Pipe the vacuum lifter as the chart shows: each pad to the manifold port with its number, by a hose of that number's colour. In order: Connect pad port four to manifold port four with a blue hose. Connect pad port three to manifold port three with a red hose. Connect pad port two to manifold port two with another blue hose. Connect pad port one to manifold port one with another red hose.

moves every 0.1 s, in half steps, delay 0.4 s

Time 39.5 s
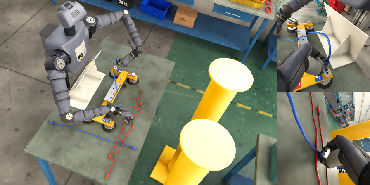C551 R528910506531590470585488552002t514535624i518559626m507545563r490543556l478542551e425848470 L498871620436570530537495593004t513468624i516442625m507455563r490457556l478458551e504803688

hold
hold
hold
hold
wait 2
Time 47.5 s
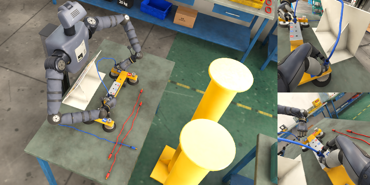C551 R486884542469545584594500534002t515534624i519558626m507545563r490543556l478542551e407846463 L495886625434568531542500591003t513467624i516443625m507455563r490457556l478458551e505810685

R495494506465500487500t501508498i501493498 L496496504490500479500t500492498i501508498
R497494508465500487500t500507498i501493498 L498496504490500479500
R497494508467500489500t500506498m500500501r500499501l500500501 L498496504492500483500t501493499i501507498m500500501r500500501l501501501
R497494508471500489500i501493498 L498498502493500485500t501495499i500506498m500500502r500501502
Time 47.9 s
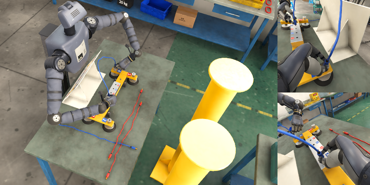C551 R487884543473562573594500534003t516534624i516559625m507545563r490543556l478542551e409840460 L495886625441576527542500591003t513467624i516442625m507455563r490457556l478458551e503808688

R497496506477500492500i501494498r500499501e514498501 L498498502495502489500t501496499i500505498m500501503r500501502l501501502
R500496504484500494500t501505499m500500501r500500501l501499501 L498498502497500494500m500501503r500501502l500501502
R500498504492500497500m500500502 Lm500500503r500501502
L500500502500500498500m500500502l500500501
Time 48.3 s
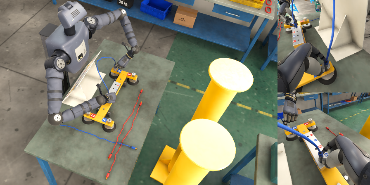C551 R486883543480581555594500534003t515534624i516560625m507545563r490543556l478542551e412836457 L495885626452585522542500591003t512467624i516441626m507455563r490457556l478458551e498805694

Rr500500501l500500501
hold
hold
hold
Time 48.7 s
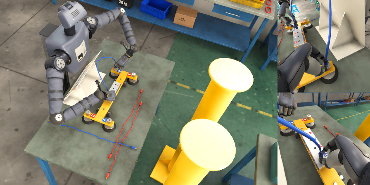C551 R486883543484588545594500534003t514534624i516559625m507544564r490542557l479541552e413836457 L494885626457588520542500591004t512467624i516441626m507456566r490459559l478460554e496804696

hold
L498500502
hold
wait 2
Rt502516495i502485495m499500502r500499501l501500501 Lt502491498i502510497m500500501r500500501l501500501
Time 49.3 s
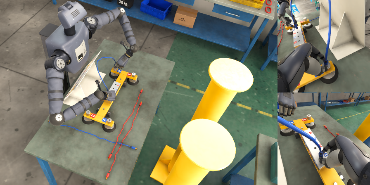C551 R486883543484588545594500534003t514534624i516559625m507544565r490542558l478541553e413836457 L494885626458588520542500591003t512467624i516441626m507456567r490459560l478460554e495804696

Rt504530487i505472487m499500501 Lt503485495i503517494m500500499r500499500l501500500
R500504502498498498500t506541477i508461476m500500499r499500499l500500499 L500504502t504480493i504521491m500499498r500499498l500500499
R498506500i509461476m500500498l500501498 L500506502498500502500t504478492i504523490m500500497l500500498
R496512500500500496500m500500497r500501498 L502510504496500502500t504475490i504527487m500500497r500499497l500499498
R496516500502502496500t508537479i508461475r500501498 L501516506496500502500t505471487i504531484m500499498l500499498
